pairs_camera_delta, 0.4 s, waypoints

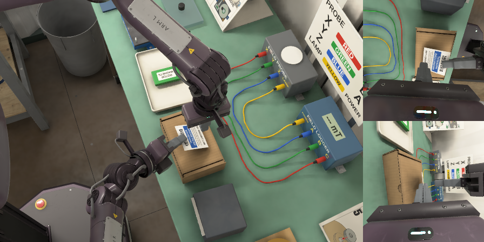R -1 50 1116, 68 -40 61, 39 -51 -77, 0. L 60 13 1106, 0 42 91, -94 32 -15, 0. Base. Camera 1142, 1 -42 -91

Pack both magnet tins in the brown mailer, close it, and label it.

R: position x=+0 y=+4 z=+9 rotation rx=+0.0 ry=-0.3 rz=-0.4 grip=-1 | L: position x=-1 y=+2 z=+5 | base forward=+0 left=+0 turn_left=+0.0
